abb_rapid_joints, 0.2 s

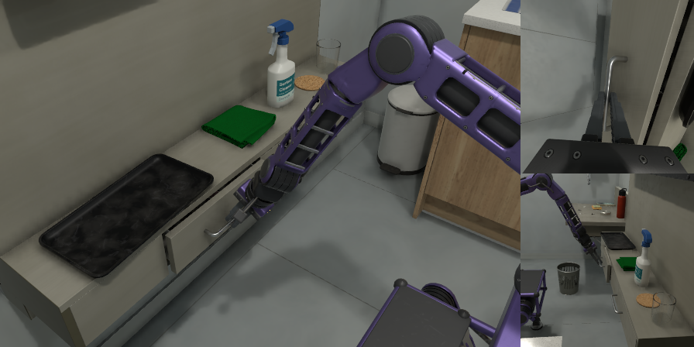R joints 7 63 12 92 47 -11 36, 675 18 39, 54 1 -84, 84 1 54, 10. Torso joints 26. Camera 128 635 828, 47 -63 -62, -80 -60 0
MoveAbsJ [7.0,62.7,11.9,91.7,46.9,-10.5,36.3], vmax, fine, tool0;
g_MoveTo 9.9;
Set_torso [26.3];

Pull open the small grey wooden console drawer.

MoveAbsJ [13.5,60.7,19.0,101.3,40.8,-17.4,38.3], vmax, fine, tool0;
g_MoveTo 0.2;
